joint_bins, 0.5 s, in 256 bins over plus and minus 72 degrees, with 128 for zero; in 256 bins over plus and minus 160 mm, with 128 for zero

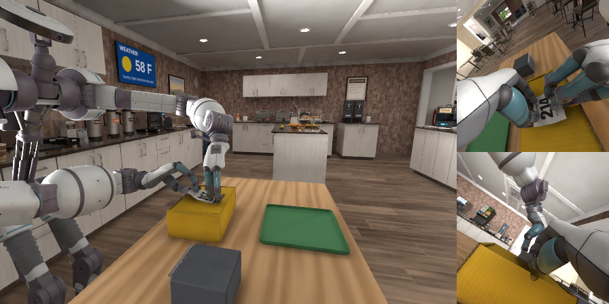R joints 76 35 -94 117 -43 -83 97, 700 3 111, 85 3 -53, 53 3 85, 0, tips 21 51 152, 29 67 154, 6 67 154. L joints 105 33 -95 86 100 -47 -27, 772 -2 105, 1 1 -100, -29 96 1, 19, tips 20 -38 153, 30 -78 154, 6 -78 154. Torso joints 491. Base. Camera 1016 -677 379, -27 95 -19, 96 27 0

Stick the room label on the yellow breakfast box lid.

129 128 129 128 129 128 128 0 128 122 130 128 134 130 128 131 129 128 128 128 128 128 128 128 45 130 128 128 129 128 129 128 128 128 128 128 128 128
